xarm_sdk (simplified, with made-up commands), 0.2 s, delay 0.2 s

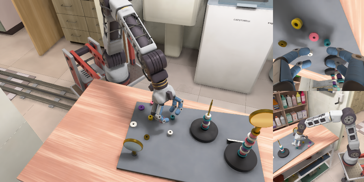R 918 -127 911, 40 -2 -92, 6 100 0, 39, tips 18 -28 131, 18 27 131, -18 27 130, -18 -27 131. Base. Camera 1261 -529 1607, -57 41 -71, 64 76 -7
arm.set_servo_cartesian([918.4, -126.6, 911.4, 179.7, 23.3, 176.3])
arm.set_gripper_position(264)
arm.move_thumb(18.3, -27.7, 130.6)
arm.move_index(18.4, 27.5, 130.6)
arm.move_middle(-18.4, 27.1, 130.5)
arm.move_ring(-18.4, -27.4, 130.6)
base.move(0.0, 0.0, 0.0)

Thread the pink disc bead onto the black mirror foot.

arm.set_servo_cartesian([907.3, -135.2, 902.5, 180.0, 21.2, 176.4])
arm.set_gripper_position(262)
arm.move_thumb(18.3, -27.8, 130.7)
arm.move_index(18.4, 27.6, 130.5)
arm.move_middle(-18.4, 27.6, 130.4)
arm.move_ring(-18.4, -27.8, 130.5)
base.move(-0.1, -0.1, 0.0)
